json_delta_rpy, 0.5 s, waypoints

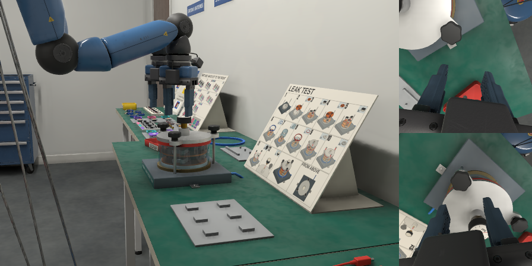R 471 -131 200, 0 0 -100, -73 68 1, 51. L 469 62 199, -1 0 -100, -73 68 1, 50. Base. Camera 174 -1214 342, 31 93 -18, 95 -31 1

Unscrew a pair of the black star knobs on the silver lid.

{"right": {"position": {"x": -15.2, "y": -20.0, "z": -17.3}, "rotation": {"roll": -0.4, "pitch": -0.1, "yaw": -26.8}}, "left": {"position": {"x": -6.8, "y": -55.3, "z": -16.6}, "rotation": {"roll": -0.5, "pitch": -0.1, "yaw": -26.4}}, "base": {"forward": 0.2, "left": 0.2, "turn_left": 0.0}}
